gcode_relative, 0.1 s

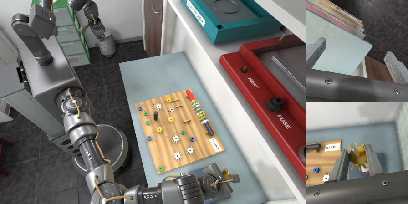R 477 -786 274, 76 -11 -64, -14 -99 0, 31. L 350 190 334, 0 0 -100, 0 100 0, 110. Base. Camera 144 -731 1017, 30 46 -83, 84 -54 1

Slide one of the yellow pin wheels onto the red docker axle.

T1 G91 G1 X0.7 Y-0.1 Z-20.4 A0.0 B0.0 C0.0 S0.0
